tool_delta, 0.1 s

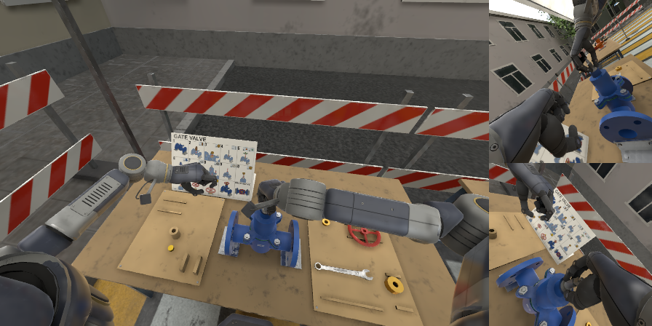R 66 497 311, -1 100 2, -27 -2 96, 11, tips 10 31 124, 24 56 124, 6 58 122, -10 42 59, -22 41 53. L -124 516 393, 44 89 9, -87 45 -18, 13, tips 18 -27 107, 17 -67 107, 6 -43 74, -10 -40 66, -22 -39 59. Base. Camera 1514, 0 70 71, 100 0 0

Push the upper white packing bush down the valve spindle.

R499497507503499501489t506509498i499504501m500504502r500498502l501499502 L499500501500500500501t500500500i500500500m500500500r500500500l500500500 B500500500
